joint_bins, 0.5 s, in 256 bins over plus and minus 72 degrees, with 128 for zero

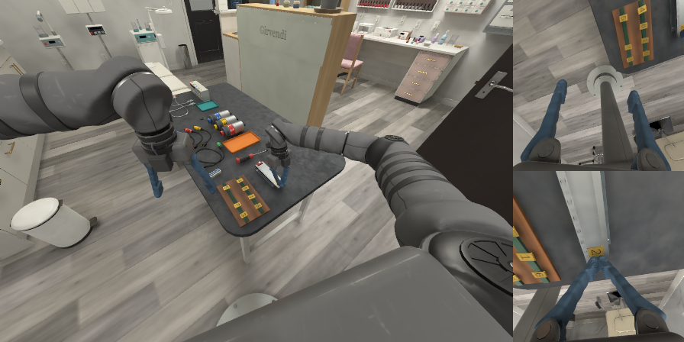R joints 69 43 -82 86 -137 115 -13, 517 -288 38, -22 -7 -97, 30 -96 0, 0. L joints 107 30 -93 117 -108 107 -142, 411 65 281, 0 0 -100, -24 -97 0, 124. Camera 95 -25 646, 64 -22 -74, -32 -95 0

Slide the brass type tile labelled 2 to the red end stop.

130 122 127 118 129 128 124 0 128 128 128 128 128 128 128 255
